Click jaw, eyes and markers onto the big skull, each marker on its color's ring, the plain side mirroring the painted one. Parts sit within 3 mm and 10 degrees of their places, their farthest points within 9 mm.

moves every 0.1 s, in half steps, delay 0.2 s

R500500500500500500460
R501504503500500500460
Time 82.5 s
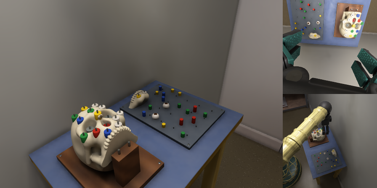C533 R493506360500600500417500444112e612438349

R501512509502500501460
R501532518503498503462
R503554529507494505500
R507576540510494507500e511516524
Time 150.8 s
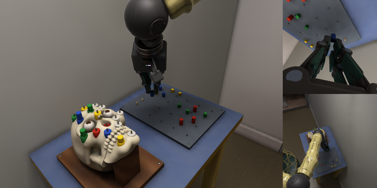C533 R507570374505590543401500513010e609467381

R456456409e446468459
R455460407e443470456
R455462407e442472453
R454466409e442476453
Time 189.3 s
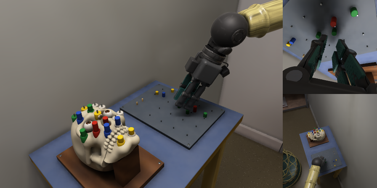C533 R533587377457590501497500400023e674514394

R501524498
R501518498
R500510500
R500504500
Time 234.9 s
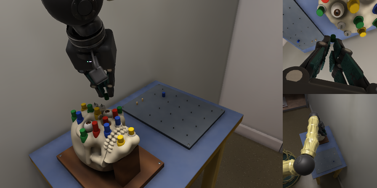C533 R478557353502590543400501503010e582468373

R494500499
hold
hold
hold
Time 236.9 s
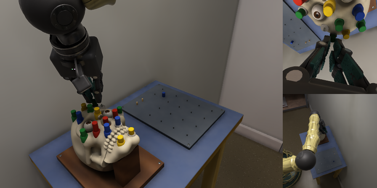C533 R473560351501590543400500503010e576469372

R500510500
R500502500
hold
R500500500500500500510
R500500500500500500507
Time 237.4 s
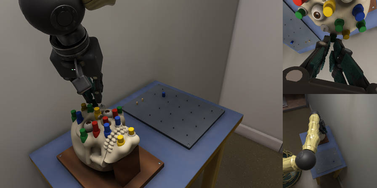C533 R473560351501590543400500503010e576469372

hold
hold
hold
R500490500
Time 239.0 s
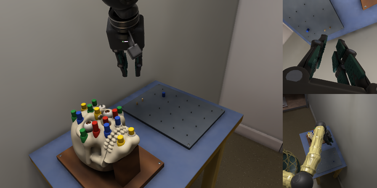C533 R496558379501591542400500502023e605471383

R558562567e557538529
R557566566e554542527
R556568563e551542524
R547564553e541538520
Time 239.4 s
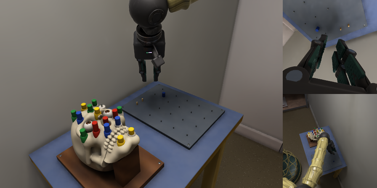C533 R509571394501591542400500502023e618480390

R536556542e530534515
R523540527e519524511
R513526514e508516508
R505512504
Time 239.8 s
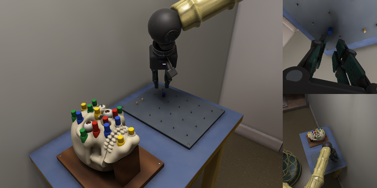C533 R518585405501591542400500502023e628488395

hold
hold
hold
R501510498
R501520498
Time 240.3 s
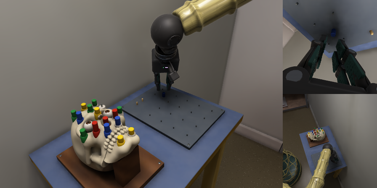C533 R520587406501591543400500502023e629490396

R500520500
R500516500
hold
hold
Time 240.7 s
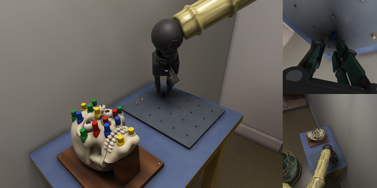C533 R520591406501590543400500502023e628491397

R498500499500500500477
hold
hold
hold
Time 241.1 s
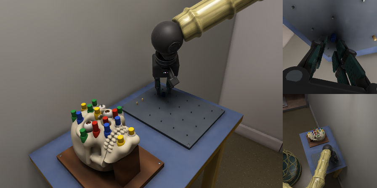C533 R520592406501590543400500502021e628492397

R501498498
R501488498
R496476494
R485460480e492484492
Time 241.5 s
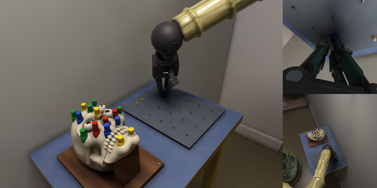C533 R520592406501591542400500502010e628492397

R471448461e477476488
R458442441e460464483
R450440428e447460477
R444444422e439460476
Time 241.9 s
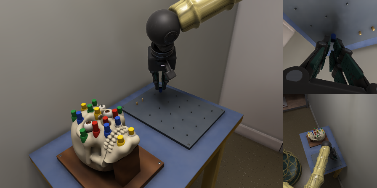C533 R515582400501590543400500503010e626488395

R443448419e435462474
R442452418e432464471
R442454418e431466468
R440456417e430466465
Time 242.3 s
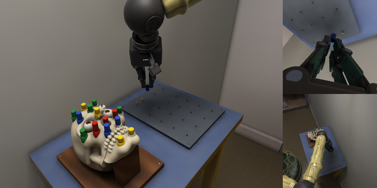C533 R503570383501590543400500502010e613479390

R441456416e429468463
R441458416e430472461
R442462418e430476459
R447470425e436480462
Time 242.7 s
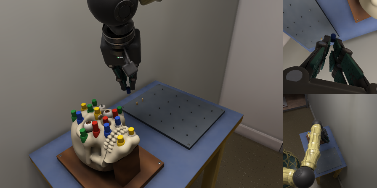C533 R490560364501590543400500503010e598471382

R454476435e444484467
R467486455e460492476
R481496474e475498487
R492502488
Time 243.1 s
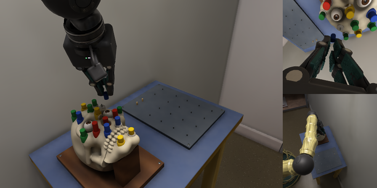C533 R479554349501590543400500503010e584466373

hold
R500500500
hold
hold
R500504500
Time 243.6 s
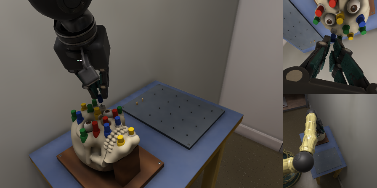C533 R478554346501590543400500502010e580466371

R500508500
R500512500
R500512500
R500514500
R500518500
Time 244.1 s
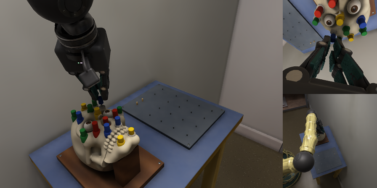C533 R478555347501590543400500503010e580466371

R499522502
R499522502
hold
R499516502
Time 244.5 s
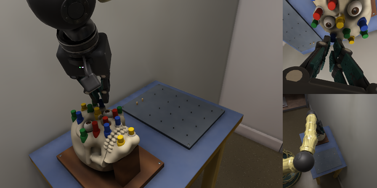C533 R478558347501591543400500503010e579467372

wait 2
R500510500e498508506
R500502500e498506504
hold
R500500500500500500510
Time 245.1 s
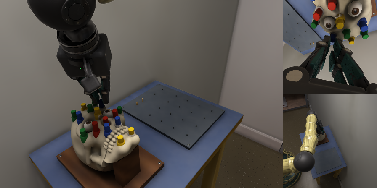C533 R478558347501590543400500503010e579467372

R500500500500500500507
hold
hold
hold
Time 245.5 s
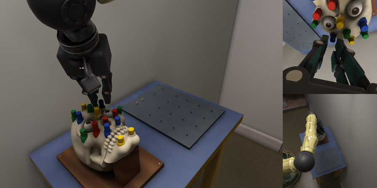C533 R478558347501591542400500503017e579467372

R499492497
R499482493
R495468481
R490456467500500500533e492482479
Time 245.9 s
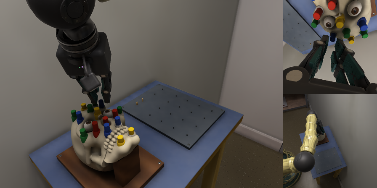C533 R478556346501591542400500503017e580467372

R485450450e484478471
R483452438e476476464
R483462438e474478465
R485476448e475484472
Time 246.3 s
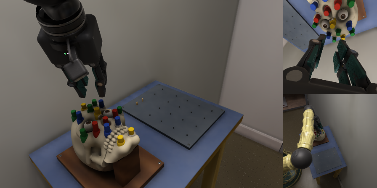C533 R475547338501591542400500503040e578463367

R490492467e482492481
R495502481e489500491
R499504493
hold
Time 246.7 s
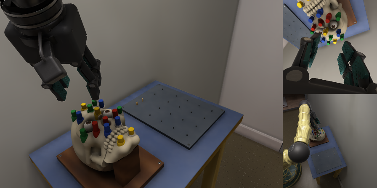C533 R473543328501590543400500503050e573459361

hold
hold
hold
hold
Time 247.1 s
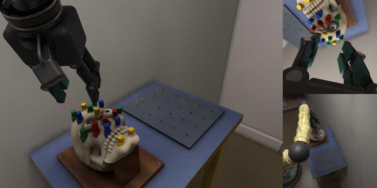C533 R473543328501591543400500503050e573459361

hold
hold
hold
hold
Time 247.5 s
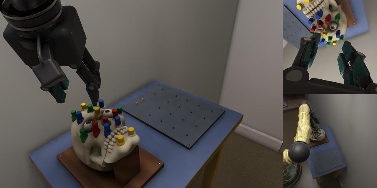C533 R473543328501591542400500503050e573459361

done
